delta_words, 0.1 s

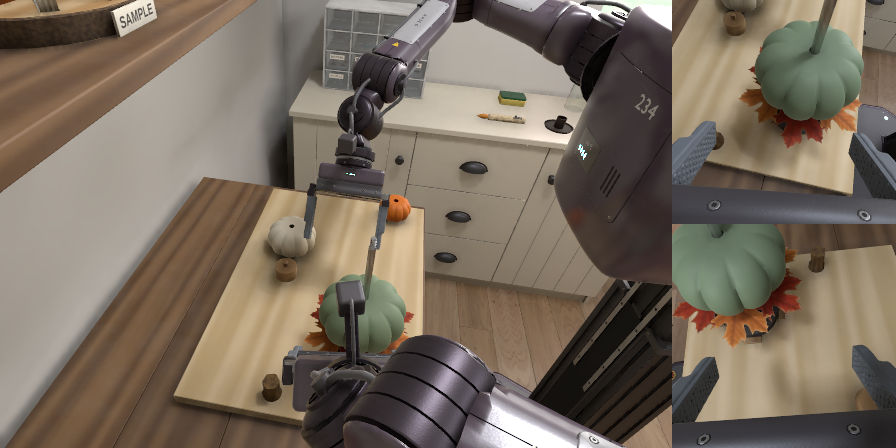R 34 480 519, -12 74 -66, -98 0 18, 110. L 35 450 269, 1 72 69, 100 0 -2, 110. Camera 649, 3 66 75, 100 -5 0

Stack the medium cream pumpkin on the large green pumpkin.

R left 40 down 14 away 47 tipaway 3 cw 11 tipright 1 L left 44 up 23 near 9 tipnear 2 cw 2
